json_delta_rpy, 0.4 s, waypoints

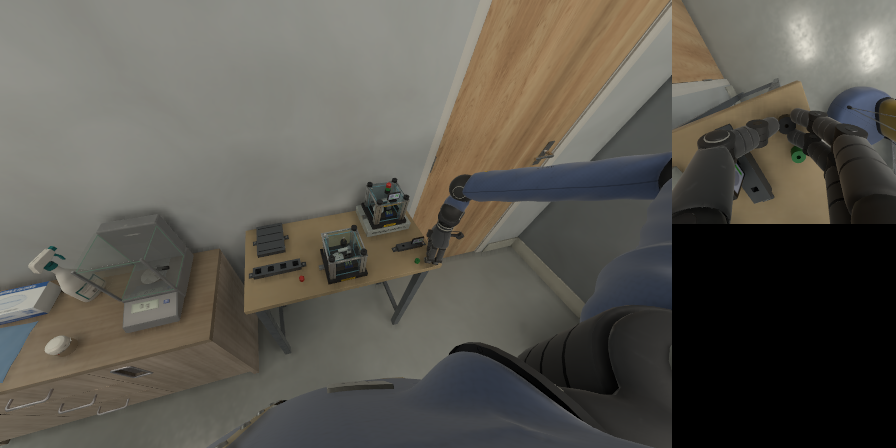R 569 -563 23, -5 3 -100, -91 42 6, 12, tips 0 -18 176, 15 17 178, -15 15 177. Base. Head -14 48. Camera 132 -29 858, 65 -16 -75, -25 -97 0

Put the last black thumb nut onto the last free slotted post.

{"arm": {"position": {"x": 8.5, "y": 28.9, "z": 49.5}, "rotation": {"roll": 0.2, "pitch": -0.1, "yaw": 11.1}, "grip": 0.00, "thumb": {"thumb_x": 0.0, "thumb_y": 13.9, "thumb_z": -5.0}, "index": {"index_x": 0.0, "index_y": -13.0, "index_z": -5.0}, "middle": {"middle_x": 0.0, "middle_y": -10.0, "middle_z": -3.0}}, "head": {"pan": 0.1, "tilt": 0.0}}
